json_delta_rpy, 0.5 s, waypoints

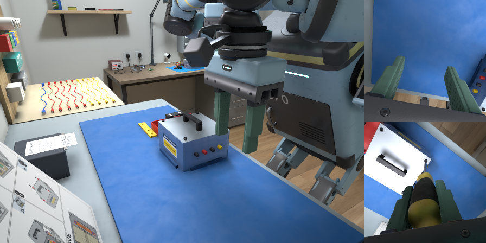R 405 26 274, -2 -2 -100, -74 67 0, 29. L 545 219 199, 0 0 -100, -1 -100 0, 55. Base. Camera 773 461 365, -44 -80 -40, -87 49 -1

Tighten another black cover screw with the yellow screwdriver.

{"right": {"position": {"x": 0.4, "y": 1.6, "z": -4.2}, "rotation": {"roll": 0.0, "pitch": 0.1, "yaw": 15.8}, "grip": 0.00}, "left": {"position": {"x": 0.2, "y": -0.1, "z": -0.1}}, "base": {"forward": 0.0, "left": -0.1, "turn_left": 0.0}}
